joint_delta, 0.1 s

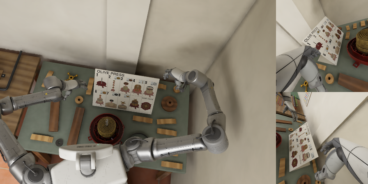R joints 49 131 -72 103 -29 45 126, 418 -575 411, 0 0 -100, 94 34 0, 72, tips 11 7 134, 26 96 135, 6 95 135, -11 43 71. L joints 84 45 -89 110 84 -35 15, 587 -33 203, -11 -4 -99, -33 94 0, 104, tips 7 23 127, 25 -125 127, 6 -126 127, -12 -127 123. Torso joints 762. Base. Camera -152 -20 1769, 37 -23 -90, -31 -94 11

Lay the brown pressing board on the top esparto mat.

R522464411486538478382490t500507500i500496500m500495499r500500500 Lt500501500i500500500m500500500r500500499 B500500500
